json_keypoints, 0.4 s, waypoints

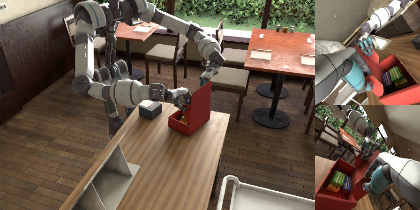R 772 -93 196, 25 38 -89, 14 90 42, 6, tips 21 34 152, 30 62 152, 6 61 153. L 764 92 195, 27 -37 -89, -16 89 -42, 25, tips 21 -20 153, 30 -64 155, 6 -66 154. Base. Camera 1636 -1202 1111, -59 59 -54, 71 70 -1
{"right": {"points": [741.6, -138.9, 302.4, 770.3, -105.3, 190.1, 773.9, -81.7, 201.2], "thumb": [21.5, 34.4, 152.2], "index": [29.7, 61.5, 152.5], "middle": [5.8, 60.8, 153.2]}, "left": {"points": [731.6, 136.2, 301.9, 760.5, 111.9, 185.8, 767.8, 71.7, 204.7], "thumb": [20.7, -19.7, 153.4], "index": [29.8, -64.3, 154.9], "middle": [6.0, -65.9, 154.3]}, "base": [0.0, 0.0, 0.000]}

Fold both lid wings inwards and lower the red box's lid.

{"right": {"points": [741.3, -138.3, 302.2, 770.4, -101.9, 191.2, 773.1, -83.7, 199.7], "thumb": [22.5, 42.8, 151.2], "index": [29.7, 57.7, 152.3], "middle": [5.8, 57.8, 153.2]}, "left": {"points": [731.4, 136.0, 301.1, 762.0, 102.1, 189.5, 765.9, 81.0, 199.5], "thumb": [22.1, -37.7, 151.3], "index": [29.8, -56.3, 152.0], "middle": [6.0, -64.7, 152.9]}}
